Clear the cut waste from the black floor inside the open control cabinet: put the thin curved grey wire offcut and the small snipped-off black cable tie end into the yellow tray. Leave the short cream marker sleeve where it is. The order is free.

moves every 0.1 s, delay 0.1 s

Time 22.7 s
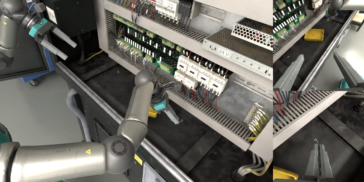C543 R544654375558581497495500400004e491611312 L441606417574566486484498401080e360622430

R470502539500481500500
R469503539500481500500
R470503538500481500500
R472502535500482499500
R474502532501484499500
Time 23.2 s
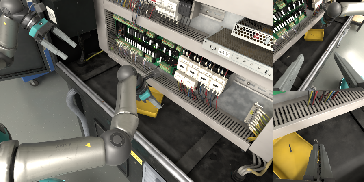C543 R528655396556581516529499404004e489612319 L441606417574566486484498401080e360622430

R480502524501488500500
R488501515500492500500
R494501507
R498500503
hold
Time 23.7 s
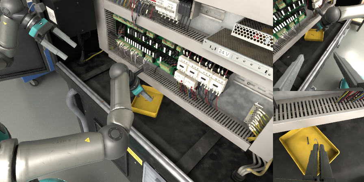C543 R522655403554581523541499409004e488613322 L441606417574566486484498401080e360622430

hold
R500510499
R500520499501500501500
R501524499
R501520499
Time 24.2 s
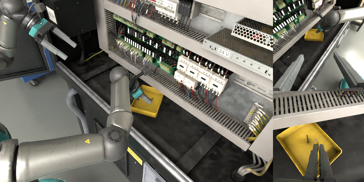C543 R523662403553581524541500409004e487616321 L441606417574566486484498401080e360622430

R499513499
R500506500500500500512
hold
hold
hold
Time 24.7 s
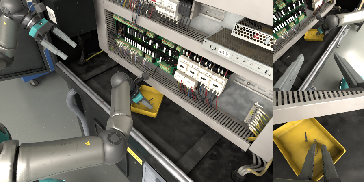C543 R523666403553581524541500409016e487618321 L441606417574566486484498401080e360622430

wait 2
R499491499500500500512
R497481498500500500540
R493471495500500500540
R489466492500500500540
R482464487500500500540
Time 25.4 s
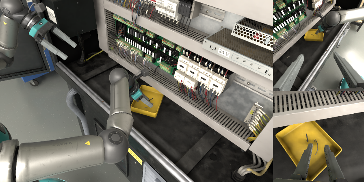C543 R520657401553581524541500409040e489613319 L441606417574566486484498401080e360622430

R476466483500500500536
R472468481
R471470480
R473474481e504486494
R477478484e504483495
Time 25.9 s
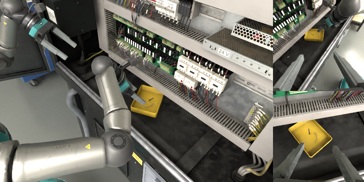C543 R506639392554581525541501409080e491607314 L441606417574566486484498401080e360622430

R483484488e503481497
R489489492
R494495496
hold
hold
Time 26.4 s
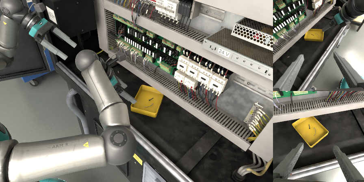C543 R500633388554581524541501409080e492602313 L441606417574566486484498401080e360622430

R500500500
hold
hold
hold
hold
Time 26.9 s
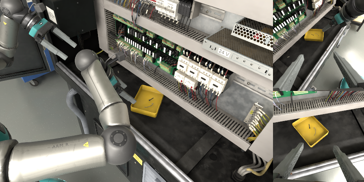C543 R500633388553581524541501409080e492602313 L441606417574566486484498401080e360622430

hold
hold
hold
hold
hold
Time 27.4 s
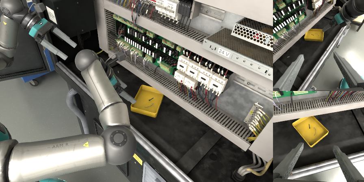C543 R500633388553581524541501409080e492602313 L441606417574566486484498401080e360622430

done
